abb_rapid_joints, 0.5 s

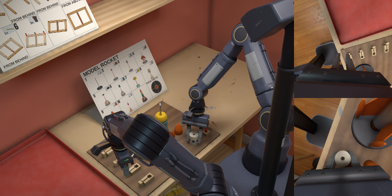R joints 12 46 13 111 -21 34 83, 394 -124 30, -15 31 -94, 91 42 0, 39. L joints 47 14 46 117 -36 58 -93, 369 280 190, 0 -1 -100, 93 -38 1, 17. Torso joints 538. Base. Camera -367 759 1167, 61 -51 -61, -69 -72 -8
T_ROB_R: MoveAbsJ [11.5,46.1,12.7,111.2,-20.8,33.5,82.9], vmax, fine, tool0;
T_ROB_R: g_MoveTo 39.3;
T_ROB_L: MoveAbsJ [46.8,14.0,46.4,117.0,-35.7,58.0,-92.9], vmax, fine, tool0;
T_ROB_L: g_MoveTo 17.2;
Set_torso [538.2];
Set_base [0.0,0.0,0.0];

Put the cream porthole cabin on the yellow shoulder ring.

T_ROB_R: MoveAbsJ [9.6,38.5,15.7,111.2,-16.9,40.6,85.2], vmax, fine, tool0;
T_ROB_R: g_MoveTo 29.5;
Set_base [0.1,-0.1,0.0];
